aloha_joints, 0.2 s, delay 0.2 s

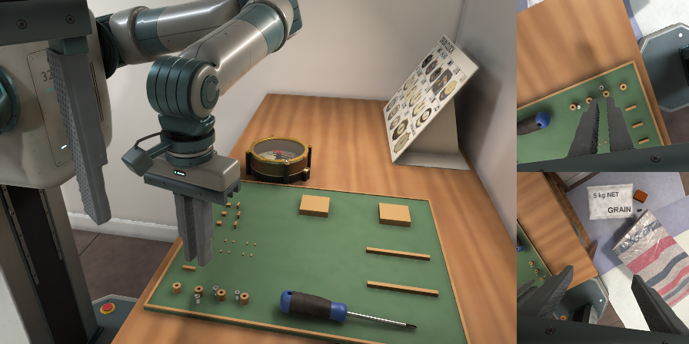R joints 150 71 -116 105 -63 115 -108, 428 -488 347, 0 0 -100, -58 -81 0, 92. L joints 103 -11 -96 94 -77 81 -1, 431 -206 100, -1 0 -100, -97 24 1, 13. Torso joints 618. Base. Camera 626 -665 508, -19 86 -48, 98 21 0
[1.800, -0.185, -1.667, 1.642, -1.346, 1.419, -0.018, 0.10, 2.622, 1.239, -2.024, 1.837, -1.104, 2.013, -1.890, 0.72, 0.618, 0.000, 0.000, 0.000]

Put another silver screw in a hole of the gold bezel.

[1.756, -0.235, -1.732, 1.611, -1.398, 1.356, 0.202, 0.10, 2.622, 1.239, -2.024, 1.838, -1.102, 2.013, -1.889, 0.72, 0.618, 0.000, 0.000, 0.000]
